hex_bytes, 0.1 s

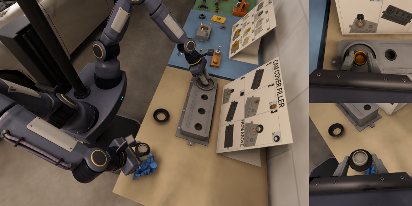R -47 592 189, 52 75 41, 62 -1 -78, 55. L 281 644 591, 59 76 -26, -41 0 -91, 32. Base. Camera 739, 0 83 56, 100 0 0

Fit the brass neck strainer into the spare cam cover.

80080080080080080095F800800800800800800920800800800
